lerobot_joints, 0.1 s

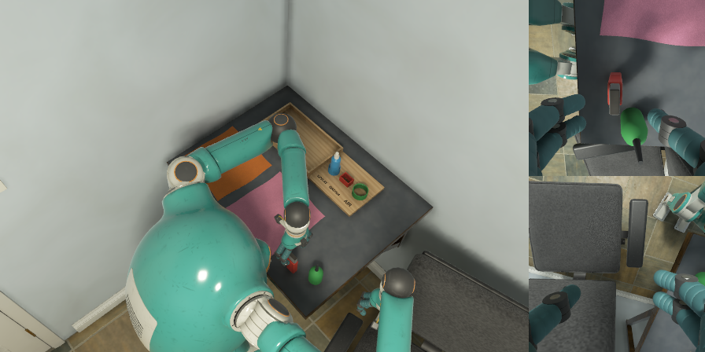R joints 55 102 -17 127 -70 96 109, 349 -343 227, -1 0 -100, -49 87 0, 69, tips 0 -44 145, 12 43 146, -12 43 146. L joints 109 30 -74 125 -88 89 128, 275 -32 134, -1 0 -100, 99 17 -1, 59, tips 0 38 145, 12 -38 146, -12 -38 147. Torso joints 433. Base. Camera -111 -566 1550, 26 49 -83, 87 -50 -2
{"right_j1.pos": 54.6, "right_j2.pos": 102.4, "right_j3.pos": -17.0, "right_j4.pos": 127.2, "right_j5.pos": -70.1, "right_j6.pos": 95.8, "right_j7.pos": 109.0, "right_grip.pos": 55, "right_thumb_x.pos": 0.0, "right_thumb_y.pos": -43.8, "right_thumb_z.pos": 145.3, "right_index_x.pos": 11.5, "right_index_y.pos": 42.8, "right_index_z.pos": 146.3, "right_middle_x.pos": -11.5, "right_middle_y.pos": 42.8, "right_middle_z.pos": 146.3, "left_j1.pos": 108.6, "left_j2.pos": 30.2, "left_j3.pos": -73.8, "left_j4.pos": 125.3, "left_j5.pos": -88.2, "left_j6.pos": 88.6, "left_j7.pos": 127.8, "left_grip.pos": 47, "left_thumb_x.pos": 0.0, "left_thumb_y.pos": 38.5, "left_thumb_z.pos": 145.1, "left_index_x.pos": 11.5, "left_index_y.pos": -38.1, "left_index_z.pos": 146.3, "left_middle_x.pos": -11.5, "left_middle_y.pos": -37.7, "left_middle_z.pos": 146.6, "t1.pos": 432.8, "forward.pos": 0.0, "left.pos": 0.0, "turn_left.pos": 0.0}

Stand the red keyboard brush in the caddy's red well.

{"right_j1.pos": 54.6, "right_j2.pos": 102.4, "right_j3.pos": -17.0, "right_j4.pos": 127.2, "right_j5.pos": -70.2, "right_j6.pos": 95.8, "right_j7.pos": 109.0, "right_grip.pos": 56, "right_thumb_x.pos": 0.0, "right_thumb_y.pos": -44.6, "right_thumb_z.pos": 145.6, "right_index_x.pos": 11.5, "right_index_y.pos": 43.5, "right_index_z.pos": 146.4, "right_middle_x.pos": -11.5, "right_middle_y.pos": 43.5, "right_middle_z.pos": 146.4, "left_j1.pos": 107.9, "left_j2.pos": 30.0, "left_j3.pos": -74.6, "left_j4.pos": 125.5, "left_j5.pos": -89.3, "left_j6.pos": 88.2, "left_j7.pos": 128.5, "left_grip.pos": 43, "left_thumb_x.pos": 0.0, "left_thumb_y.pos": 34.4, "left_thumb_z.pos": 145.1, "left_index_x.pos": 11.5, "left_index_y.pos": -34.1, "left_index_z.pos": 146.3, "left_middle_x.pos": -11.5, "left_middle_y.pos": -33.7, "left_middle_z.pos": 146.6, "t1.pos": 432.8, "forward.pos": -0.1, "left.pos": 0.0, "turn_left.pos": 0.0}
